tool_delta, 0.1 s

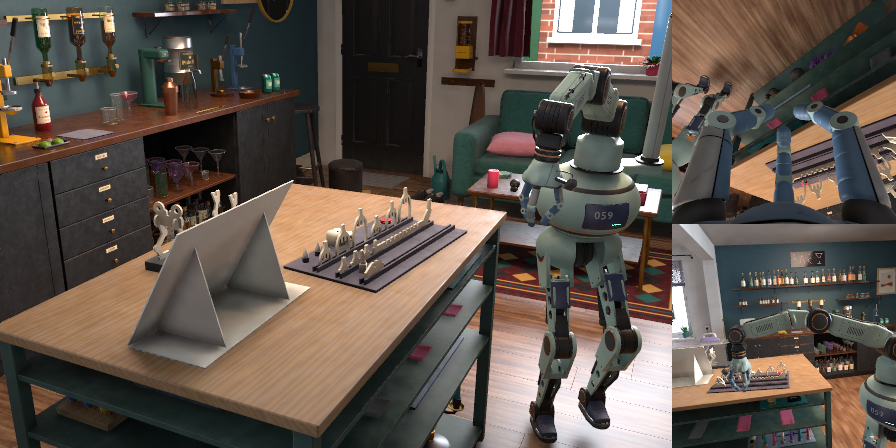R 483 532 1608, -9 100 2, -100 -9 5, 26, tips 0 -21 146, 18 11 146, -18 10 146. Base. Camera 683, 0 32 95, 100 0 0

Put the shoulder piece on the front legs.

R499501500500500500499t500500500i500500500m500500500 B533495439
